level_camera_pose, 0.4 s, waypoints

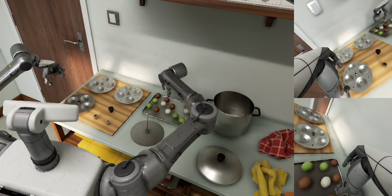R 108 840 1066, 0 100 -1, -29 0 96, 37, tips 12 13 134, 16 86 136, 7 47 80, -11 43 71. L -497 715 1005, 11 99 -8, -56 -1 -83, 36, tips 13 -14 128, 17 -85 127, 6 -47 80, -10 -43 72. Base. Camera 1768, 0 64 77, 100 1 0
R527710517500600499471500596037t500500500i500500500m500500500r500500500 L376679501511599492444499417036t500500500i500500500m500500500r500500500 B500500500

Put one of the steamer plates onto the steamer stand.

R530723523500600500454500589025t501503500i500497500m501500501 L384701509516597483428500431020t503488494i500509497r500500501
